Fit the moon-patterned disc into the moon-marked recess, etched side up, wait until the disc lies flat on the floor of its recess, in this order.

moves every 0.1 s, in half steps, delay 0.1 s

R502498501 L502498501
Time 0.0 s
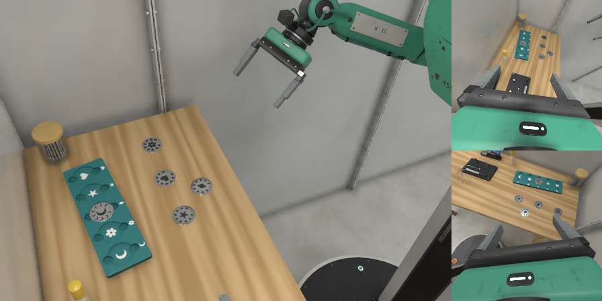C547 R518656437440566455427478565110e640644457 L487639300460553575587495550110e594646268

R502504501 L502502501
R502516501e498518499 L502514501e500516500
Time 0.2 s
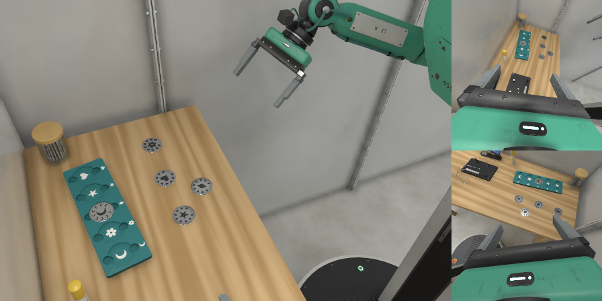C547 R518656437440566455427478565110e640644457 L487639300460553575587495550110e594646268

R503530499e498534499 L503532499e500534500
R503544499e500544500 L503546499e500544500
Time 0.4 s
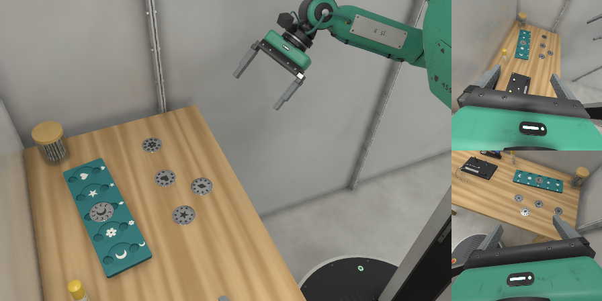C547 R518659437440566455427478565110e640645456 L487641301460553575587495550110e594648268

R502552501e502544497 L502552501e502546501
R502550501e501544498 L502548501e502544501
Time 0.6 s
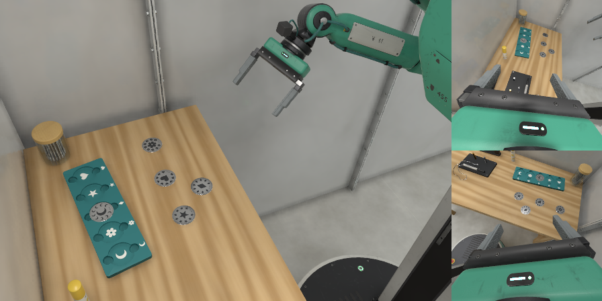C547 R518664437440566455427478564110e640649456 L487647300460553575587495550110e594652268

R502542501e500542500 L503540499e500542500
R502538501e499542502 L503536499e498540499
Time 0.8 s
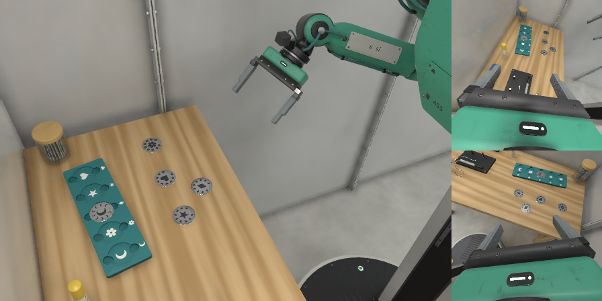C547 R518669437440566455427478565110e641654456 L487652300460553575587495550110e594657268

R502536501e497542501 L502538501e498540499
R503536499e497542501 L502536501e497540501
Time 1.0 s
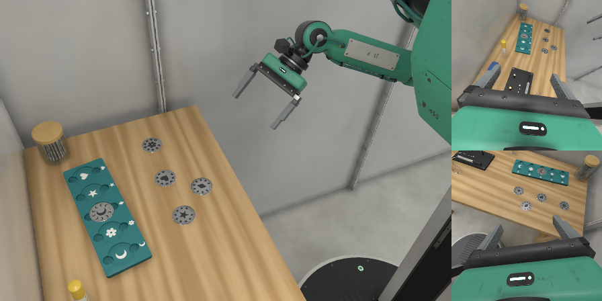C547 R518674437440566455427478565110e641658456 L487656300460553575587495550110e594662268

R503538499e499542502 L502536501e497542501
R502530501e497544505 L502528501e497540498
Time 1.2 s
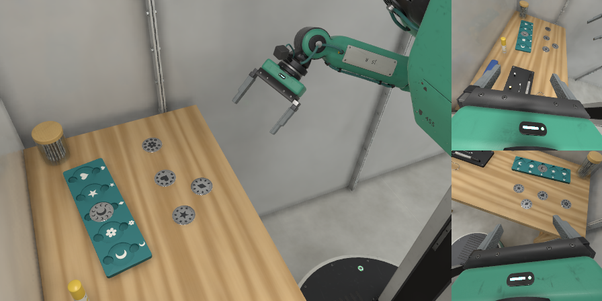C547 R518678437440566455427478565110e641663456 L487661300460553575587495550110e594666268

R502516501e495530504 L502516501e497524498
hold
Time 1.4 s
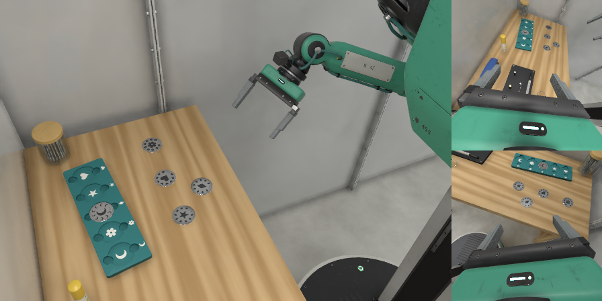C547 R518681437440566455427478565110e640667456 L487664301460553575587495550110e594670268

hold
hold
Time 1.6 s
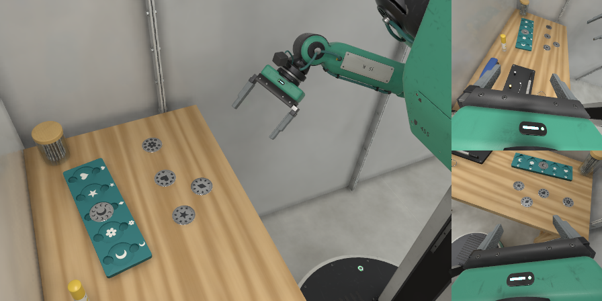C547 R518681437440566455427478565110e640669457 L487664301460553575587495550110e594671268

hold
R485498491500494500500 L503498499
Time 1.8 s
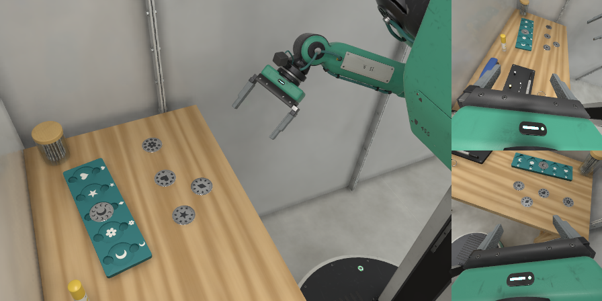C547 R518681437440566455427478565110e640669457 L487664301460553575587495550110e594671268

R465496481501486498500
R445496471500478496500
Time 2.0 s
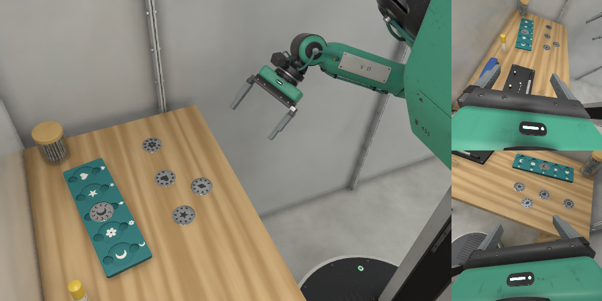C547 R516681436442567453425478562110e638669458 L488664300460553575587495550110e594671268

R433498464501474494500
R423500458501470494500e359532555
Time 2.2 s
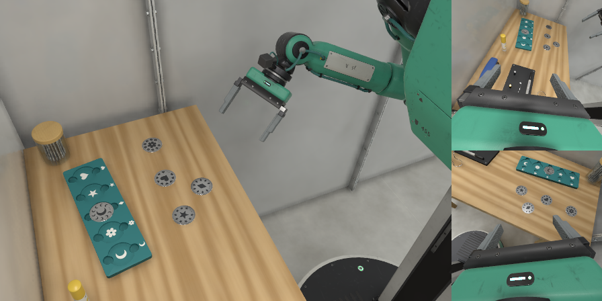C547 R509681432448568448419480555110e629673464 L487664300460553575587495550110e594671268

R418500453501466494500e349524549
R416502454501464494500e345514540
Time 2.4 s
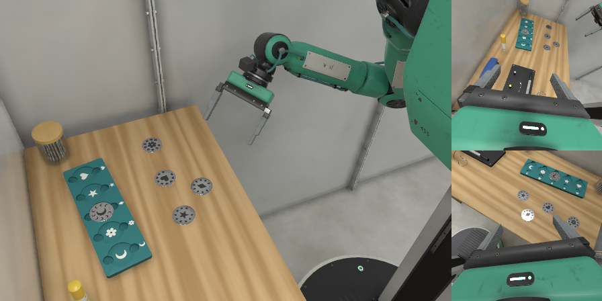C547 R500681428456569443413482545110e614676470 L487664301460553575587495550110e594671268

R417506455501466494460e350504528
R417510455501466494460e355496515
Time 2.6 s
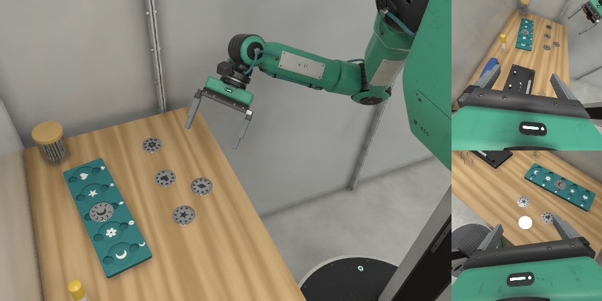C547 R491682423466571438407484533110e598678475 L487664300460553575587495550110e594671268

R419512456501466494460e358490503
R416514457501466494471e362486492
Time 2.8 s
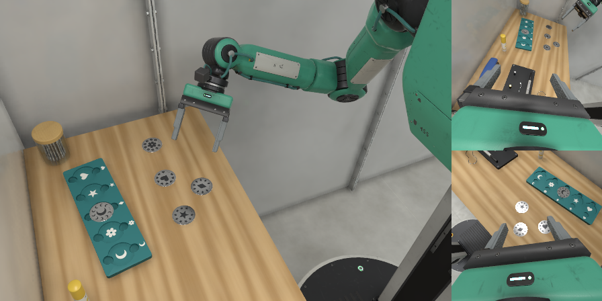C547 R482683418476572434403486520076e582678477 L487663301460553575587495550110e594672268

R418518458501466494500e368482479
R418522458503466495500e372478467
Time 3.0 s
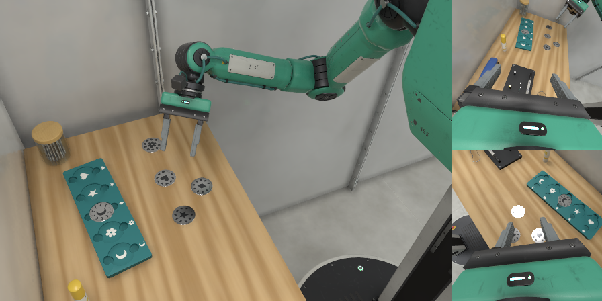C547 R473685413487572432401489507058e567676477 L487664301460553575587495550110e594672268

R418524458503466495500e374474457
R418528458501466494500e378470447
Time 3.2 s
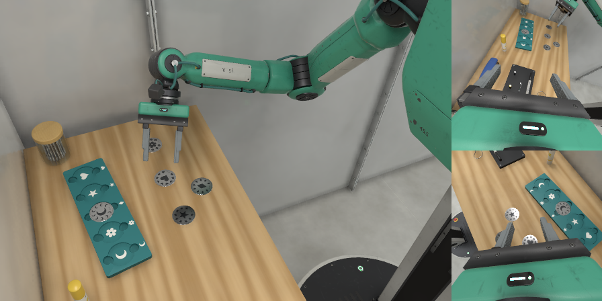C547 R463688409497573432401491494058e554674474 L487664301460553575587495550110e594671268

R418530458501466494500e379462437
R416536457501466494500e380454423
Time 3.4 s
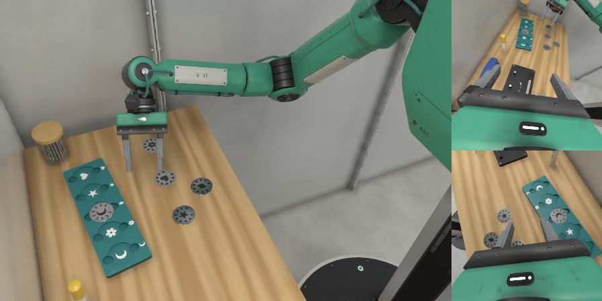C547 R454691404509573432402494481058e541671469 L487664301460553575587495550110e594672268

R418538458503468495500e382444413
R427536463503470495500
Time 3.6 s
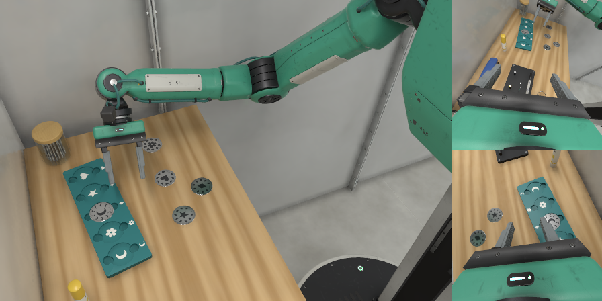C547 R445696400519573434405496468058e527666461 L487664301460553575587495550110e594672268

R438532467502474497500
R454526475501480498500
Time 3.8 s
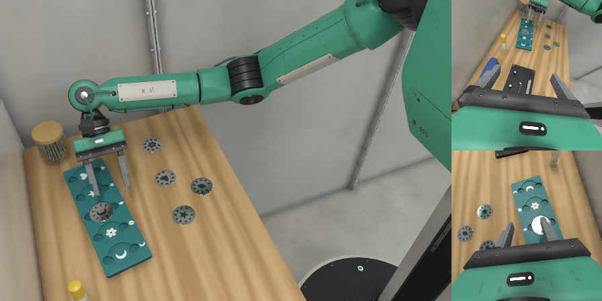C547 R437699396528573438409499458058e516659452 L487664300460553575587495550110e594672268

R469518481503486499500
R487508490
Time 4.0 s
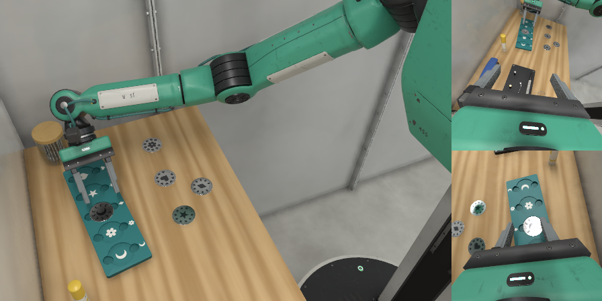C547 R432702394533572440413500451058e507651444 L487664300460553575587495550110e594672268

hold
hold
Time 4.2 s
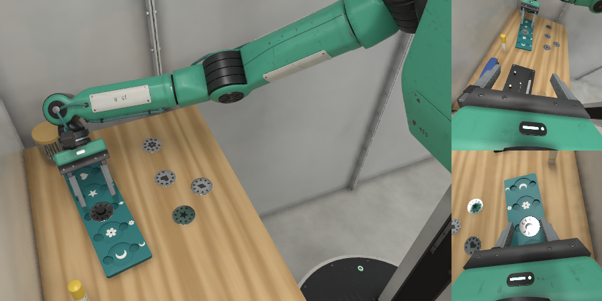C547 R430703393534573441413500450058e503647440 L487664300460553575587495550110e594672268

hold
hold
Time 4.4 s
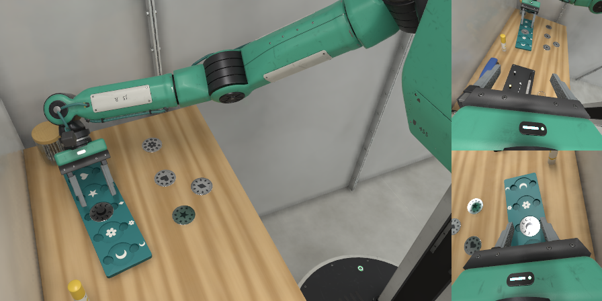C547 R431703393534573441413500450058e503648440 L487664301460553575587495550110e594672268

hold
R504496498
R507494497
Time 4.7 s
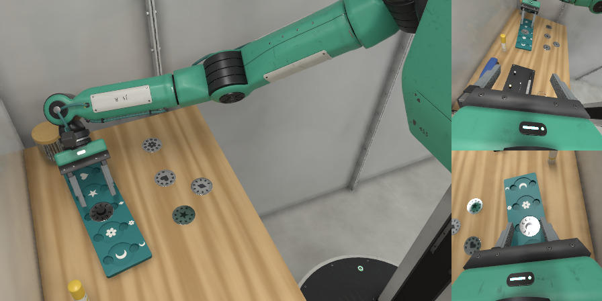C547 R430703393534573441413500450058e503648440 L487664300460553575587495550110e594672268

hold
hold
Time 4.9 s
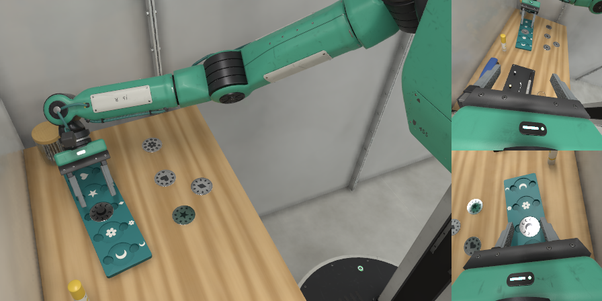C547 R431703393534573441413500450058e504648441 L487664300460553575587495550110e594672268

hold
R503510495500498500500
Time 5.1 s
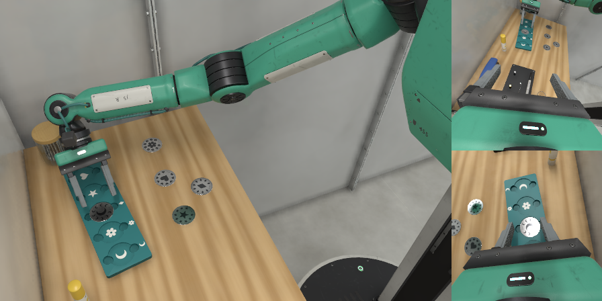C547 R431703393534573441413500450058e504648441 L487664301460553575587495550110e594672268

R503524490500496500500
R504530489
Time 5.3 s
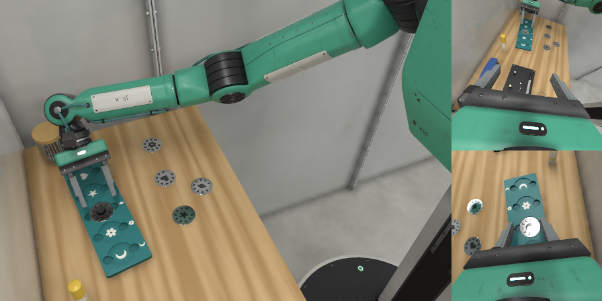C547 R431704392534573441414500450058e503648440 L487664301460553575587495550110e594672268

R504528493
R507524497
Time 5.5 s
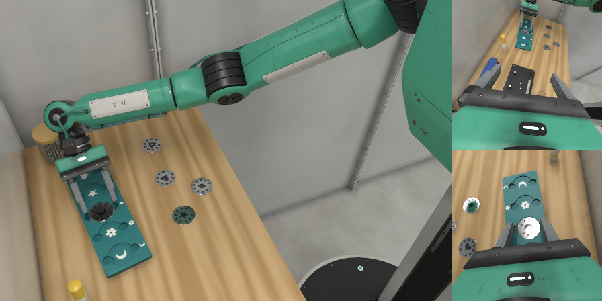C547 R431707391535573441414500449058e502647437 L487664300460553575587495550110e594672268

R504516500
R504510500
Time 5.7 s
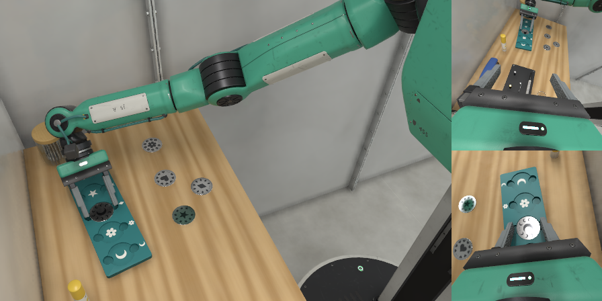C547 R431710391535573441414500449058e502646436 L487664300460553575587495550110e594672268

R504506500
hold
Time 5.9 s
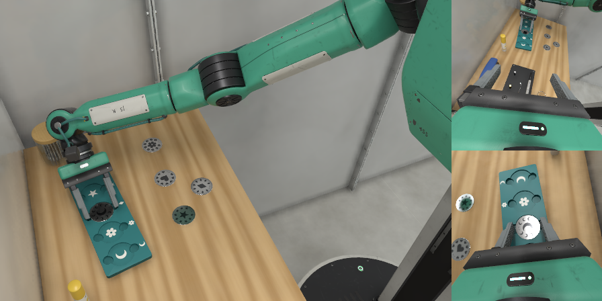C547 R431712391535573441414500449058e501645435 L487664301460553575587495550110e594672268

R503500499
R503498499500498500492
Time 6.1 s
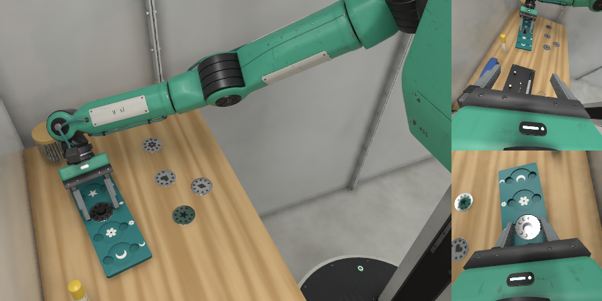C547 R431712391535573441414500449058e501645435 L487664300460553575587495550110e594672268

R504498500
hold
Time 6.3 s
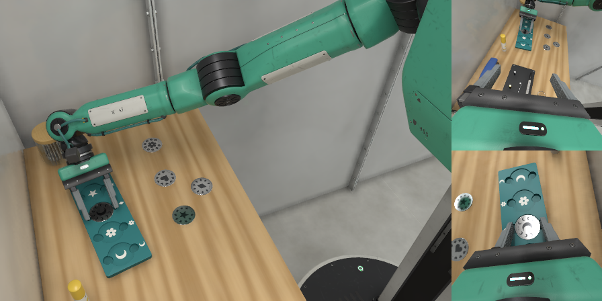C547 R431712391536573442415500448058e500644434 L487663300460553575587495550110e594672268

hold
hold
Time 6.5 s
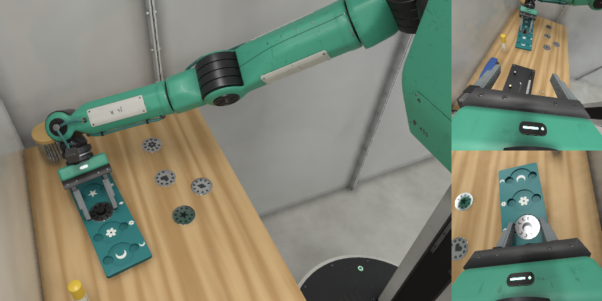C547 R431712391536573442415500448054e500644433 L487664300460553575587495550110e594672268

R504498500499502502495
hold
R505498499500500500500
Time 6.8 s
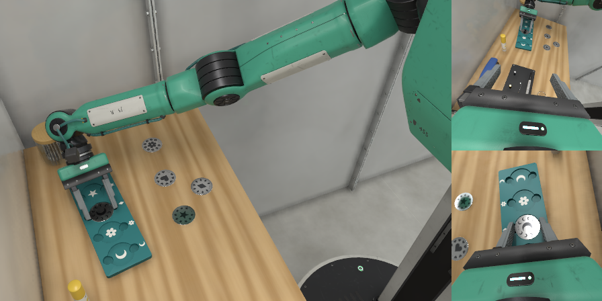C547 R431712391535573441415500448054e500644434 L487664300460553575587495550110e594672268

hold
hold
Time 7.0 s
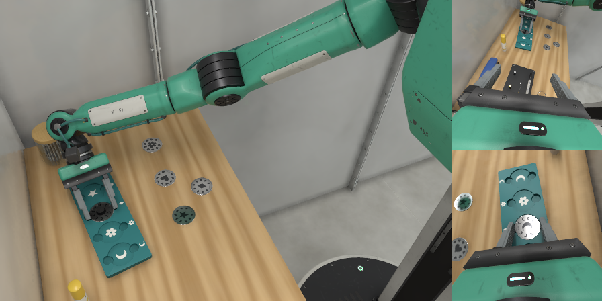C547 R431712391535573441414500448054e500644434 L487664300460553575587495550110e594672268

R504490500
R505482499
